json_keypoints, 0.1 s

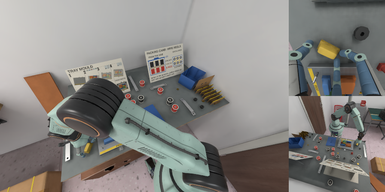R 322 439 849, 0 -1 -100, 85 -52 0, 55, tips 0 -73 147, 14 8 147, -14 8 146. Base. Head -25 52. Camera 41 178 1521, 56 -26 -79, -42 -91 0
{"arm": {"points": [322.1, 439.8, 969.2, 290.2, 458.4, 849.1, 354.0, 419.7, 849.4], "thumb": [0.0, -73.2, 146.6], "index": [14.3, 8.1, 146.6], "middle": [-14.1, 8.2, 146.4]}, "base": [0.0, 0.0, 0.000], "head": [-0.435, 0.907]}

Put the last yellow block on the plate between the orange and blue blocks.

{"arm": {"points": [322.0, 439.6, 969.6, 293.7, 456.0, 849.5, 350.3, 421.7, 849.7], "thumb": [0.0, -62.2, 148.6], "index": [11.3, 6.1, 146.6], "middle": [-11.1, 6.2, 146.4]}, "base": [0.0, 0.2, 0.000], "head": [-0.436, 0.905]}
